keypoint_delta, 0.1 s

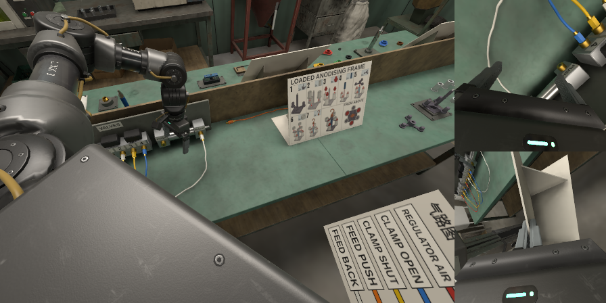R 467 419 -42, -48 79 38, 86 50 7, 3. L -202 603 467, -15 98 -16, -71 0 70, 110. Base. Head 33 55. Camera 739, 0 82 57, 100 0 0

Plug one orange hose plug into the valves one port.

R501500499503501501495496500 L501499500499500500499501500 B500500441
